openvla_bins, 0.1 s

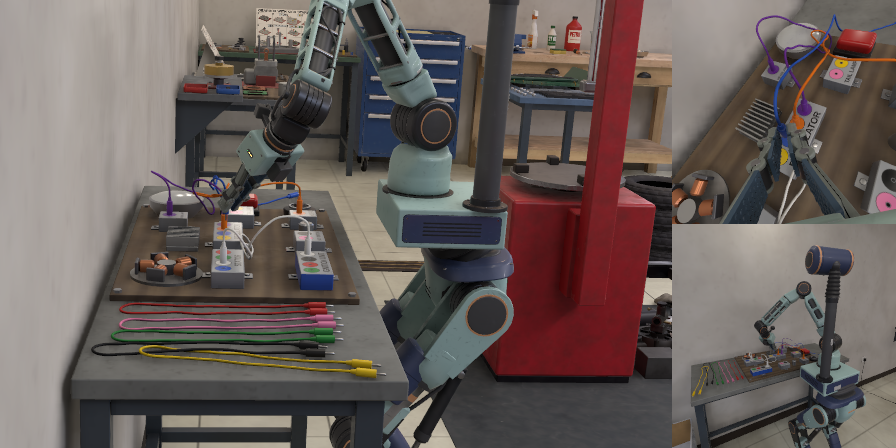R -196 -43 1850, -52 57 64, 70 -15 70, 10. Base. Camera 548, 5 -97 -25

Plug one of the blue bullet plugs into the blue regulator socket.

128 131 129 128 128 128 0 128 128 128
